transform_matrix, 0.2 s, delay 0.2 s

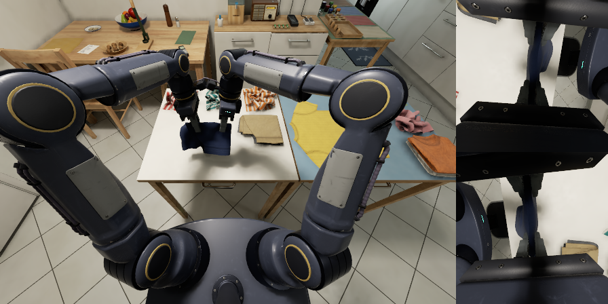R 461 19 984, -14 18 -97, 99 0 -14, 10. L 462 111 983, -14 -17 -98, -99 0 14, 11. Base. Head 0 56. Camera 44 1 1442, 56 0 -83, 0 -100 0
right matrix: 0.025 0.990 -0.142 0.461 0.984 0.000 0.176 0.019 0.174 -0.144 -0.974 0.984; gripper: 0.010
left matrix: 0.025 -0.990 -0.138 0.462 -0.985 -0.001 -0.171 0.111 0.169 0.140 -0.976 0.983; gripper: 0.011
base: 0.000 0.000 0.000
head: -0.001 0.979

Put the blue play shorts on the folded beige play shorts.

right matrix: 0.023 0.990 -0.136 0.482 0.984 0.001 0.175 -0.059 0.174 -0.138 -0.975 0.984; gripper: 0.005
left matrix: 0.027 -0.990 -0.136 0.482 -0.986 -0.004 -0.169 0.036 0.167 0.138 -0.976 0.982; gripper: 0.006
